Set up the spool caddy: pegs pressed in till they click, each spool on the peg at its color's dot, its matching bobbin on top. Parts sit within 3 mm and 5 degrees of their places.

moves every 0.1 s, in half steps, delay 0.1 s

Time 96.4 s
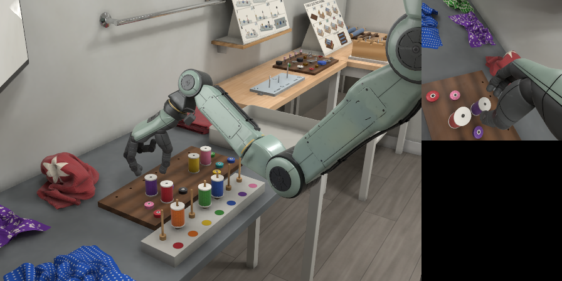C525 R460653536500600500400500500045t519524649i531588650m508588650r487549580e546628485

hold
R500524500t501502500i500497499m500498500
R500544500t501505500i500493499m500495500
R501540498i500494500
R501520498t500504500i500496500m500495500
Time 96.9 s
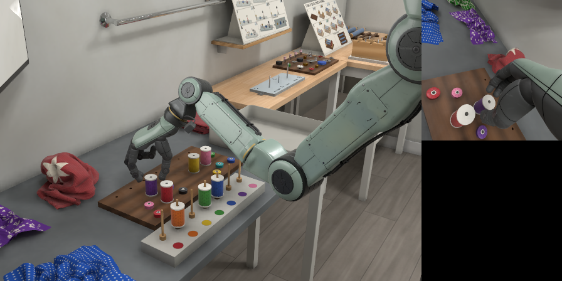C525 R460659536500600500400500500038t520527649i531583650m508585650r487549580e548629484

Rt500504500i500496500m500495500
R500500500i500495500m500495500
Rt500504500m500495500
Rt500504500i500495500m500495500
Rt500502500i500499500m500499500
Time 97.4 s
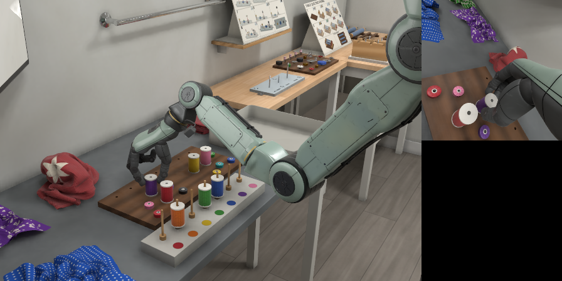C525 R460661536500600500400500500028t520531649i531577650m508578650r487549580e548630483

Rt500507498i499497499m500498498r500500498
Rt501512497i499496498m500496497r500500496
R500498500500502500500t501513497i499495498m500495498
R502484501500510500500i499493498m500494498r500500497
R506464500500518500500r500500497
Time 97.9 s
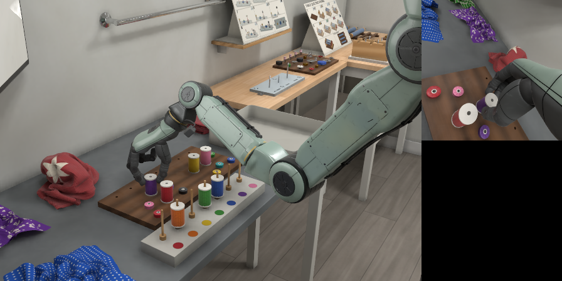C525 R460660536500600500400500502026t520533648i531577650m508578649r487549576e548630483

R522442500500522500500r500500497
R539426498500522500500m500494498r500501497
R562432501500522500500r500501497
R581444502499522497500
R594462503499522497500r500501497
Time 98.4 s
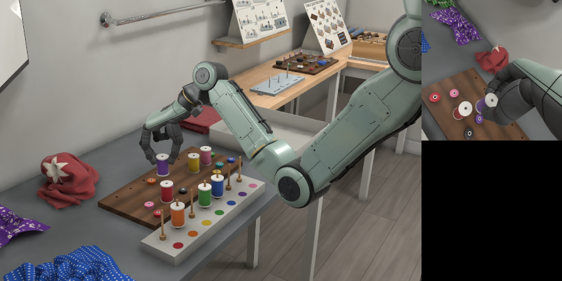C525 R473643536499600501403499525025t520532648i531576650m508577649r487550571e553633481

R598474502499522497500
R603482502499522497500
R603484502499522497500t501512497r500501498
R601486501499522497500
R596488502499522497500
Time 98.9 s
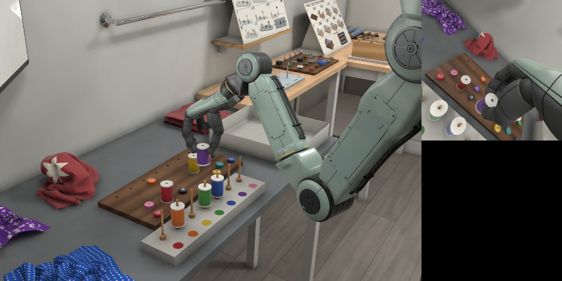C525 R501637537499600501411499545025t520532648i531576650m508577649r486551567e566639476

R577492502499524497500
R551498501499522497500
R526502500499512497500
R508502501
hold
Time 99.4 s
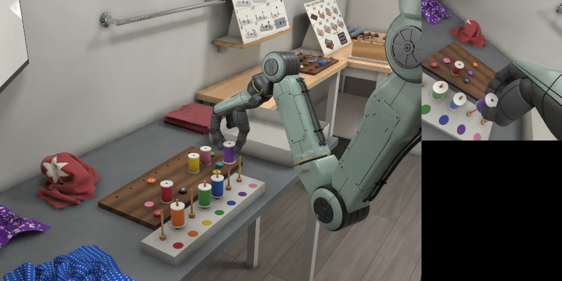C525 R513636537500600500418500558025t520533648i531576650m508577649r486551567e571641473

hold
R501504498
R499508497
R499508497
R500508500
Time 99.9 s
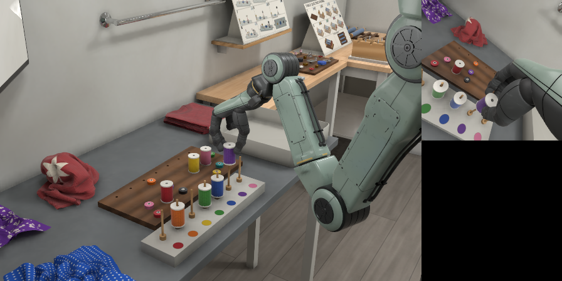C525 R513637537500600500418500557025t520533648i531576650m508577649r486551567e571642473

R500512500
R501516498
R501512498
hold
hold
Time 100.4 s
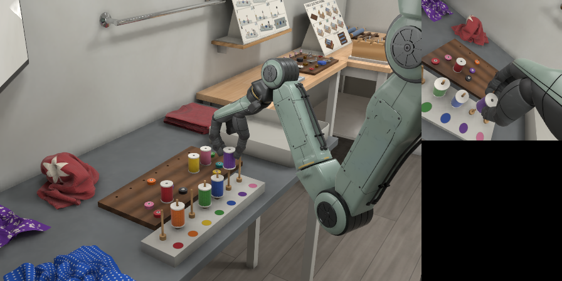C525 R513640536500600500418500557025t520533648i531576650m508577649r486551567e572643471

R500520500
R500544500
R500558500
R500560500
R502546501
